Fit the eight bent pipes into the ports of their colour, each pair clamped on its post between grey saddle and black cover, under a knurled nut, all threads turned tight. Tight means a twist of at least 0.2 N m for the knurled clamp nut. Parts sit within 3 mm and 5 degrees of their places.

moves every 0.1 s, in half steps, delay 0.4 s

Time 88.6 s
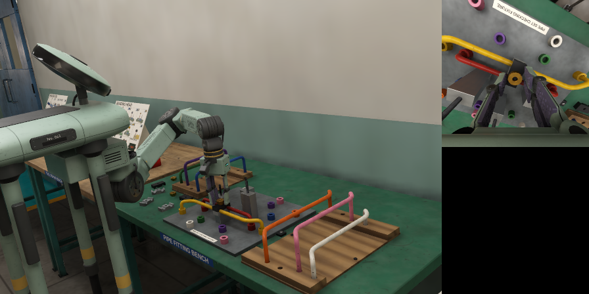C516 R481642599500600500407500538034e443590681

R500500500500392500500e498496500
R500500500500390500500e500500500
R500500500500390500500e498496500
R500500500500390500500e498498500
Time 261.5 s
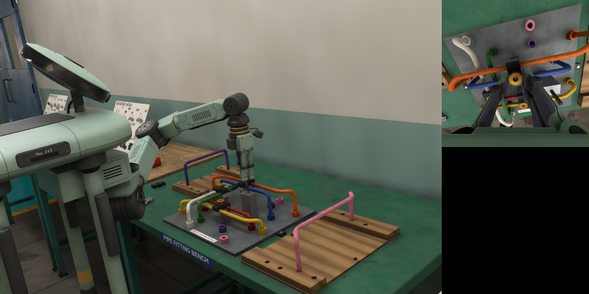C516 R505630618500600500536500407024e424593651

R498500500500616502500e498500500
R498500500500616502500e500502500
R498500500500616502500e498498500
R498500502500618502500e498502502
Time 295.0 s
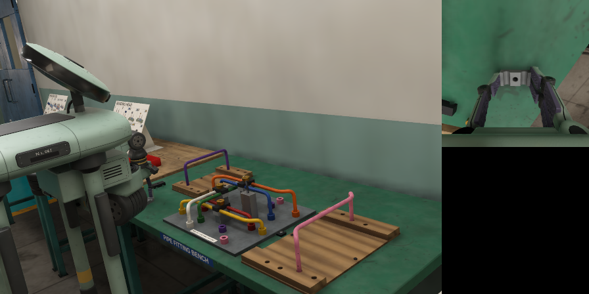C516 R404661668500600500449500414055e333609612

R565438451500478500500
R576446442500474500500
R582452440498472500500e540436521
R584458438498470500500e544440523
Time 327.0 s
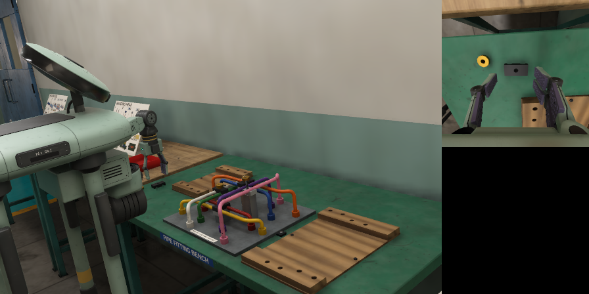C516 R409651714500600499581501558071e360604640

hold
R500506500
R500516500
R502526500
R502530500
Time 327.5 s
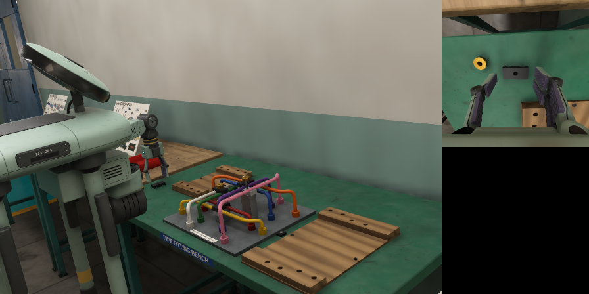C516 R409654714500600500581500559071e360606640

R500526500
R500518500
R500508500
hold
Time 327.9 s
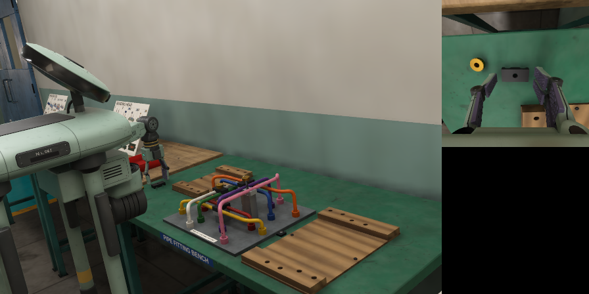C516 R410657714500600500581500559071e359607640

hold
R500500500500500500460
R500500500500500500460
R500500500500500500460
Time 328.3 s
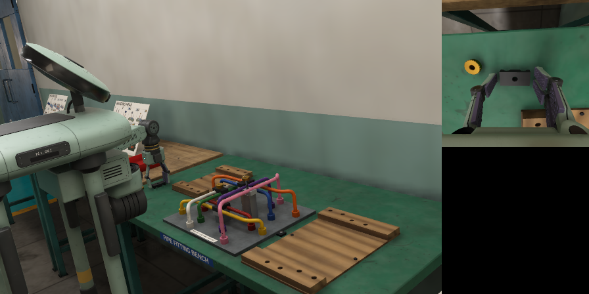C516 R410661714500600500581500559071e359609640

R500500500500500500460
R500500500500500500460
R500500500500500500490
R500500500500500500490
R500500500500500500490
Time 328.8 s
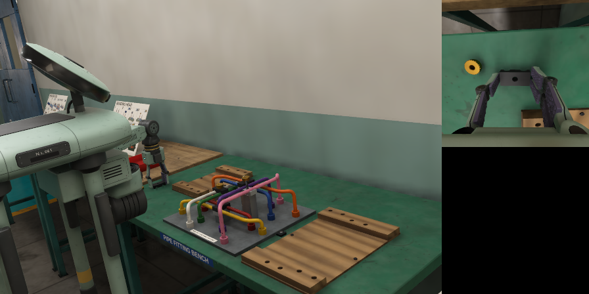C516 R409661714500600500581500559056e359609640

hold
hold
hold
hold
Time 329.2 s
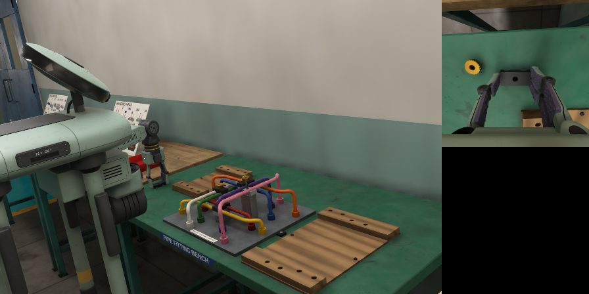C516 R410661714500600500581500559055e359609640

R500488500
R502472498e502492500
R511452485500506500500e500484496
R522440470500512500500
R538438451500518500500
R553440432500524500500
R560450419498528500500
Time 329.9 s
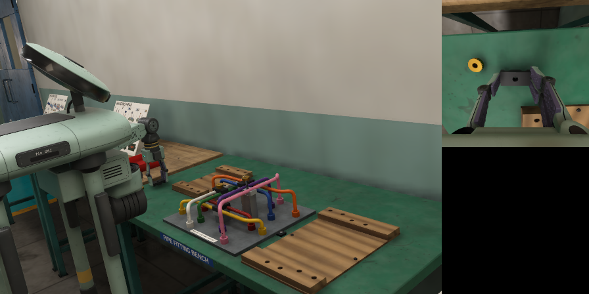C516 R410655713500600500582500558055e359607640

R564458415498530500500
R566464415498530498500
R568468413498532498500
R567470411498532500500
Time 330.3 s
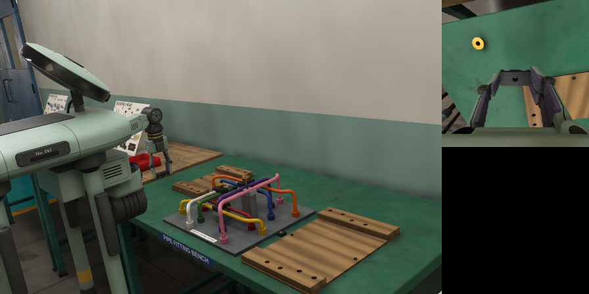C516 R420643701499600501590500544055e358601638

R568472413498532500500
R569472411498532500500e525488512
R569472411498532498500
R569472411498532500500
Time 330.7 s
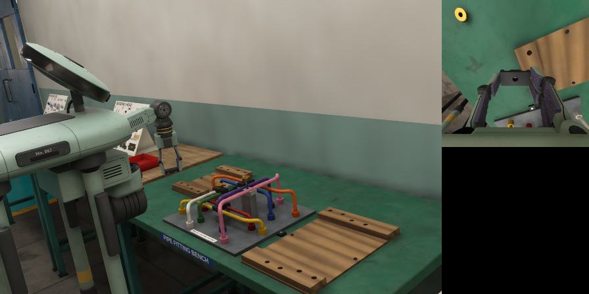C516 R432637685500600501597500525055e358598637

R568472413498532500500
R567472411498532500500
R568472413498530498500
R570472413498530498500
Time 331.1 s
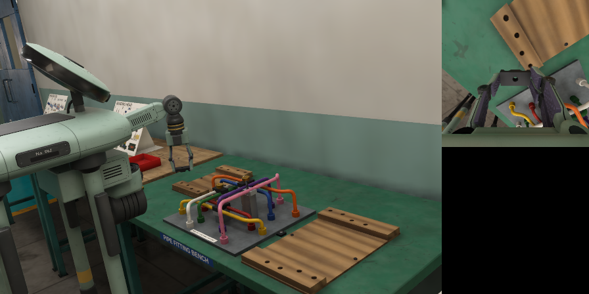C516 R447631667500600501600500503055e363594639

R570472413498532498500
R569472409498534500500e575476516
R567472411500532500500e579478514
R569472411500532500500
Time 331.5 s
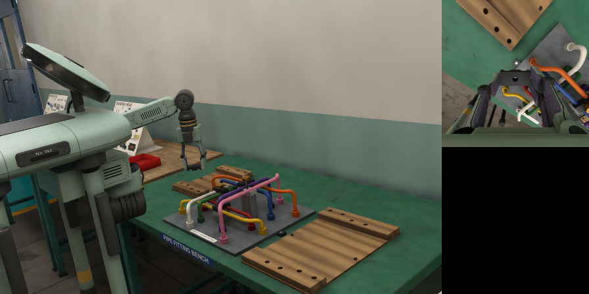C516 R462625647500600501598500478055e376588643

R568472413498530498500
R568474413498530498500
R569476411498532498500e596478497
R567480411500532500500e610500502
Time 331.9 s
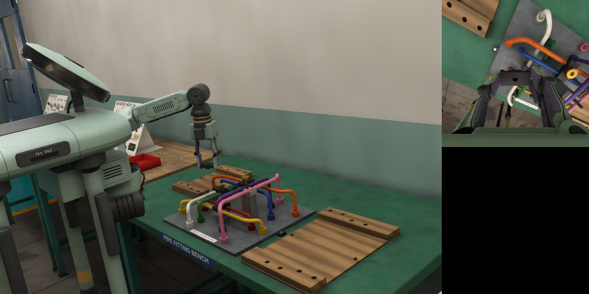C516 R475619631500600501591501458055e388584645

R568486413500532500500e612508498
R562498419500530498500e597502489
R555510428500526498500
R540526445500518498500
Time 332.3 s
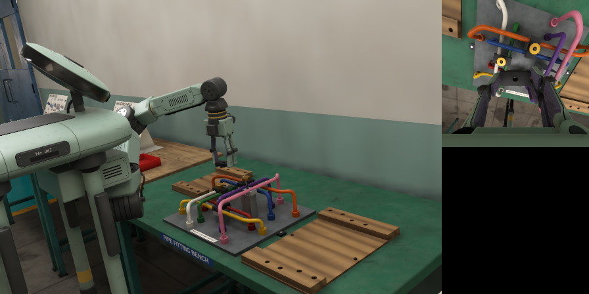C516 R490614613500600500579500439055e406578645

R526536468498512500500
R511534487
R504526498
R500512500500500498500
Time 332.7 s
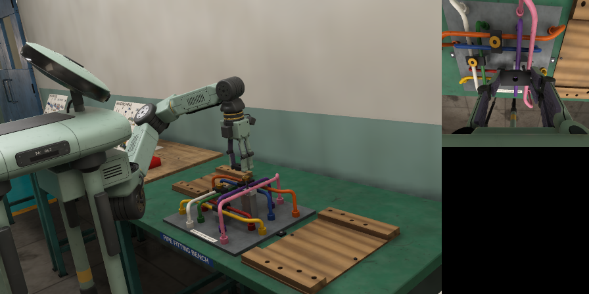C516 R503615595500600501565501424055e430578643

hold
hold
hold
R500502500
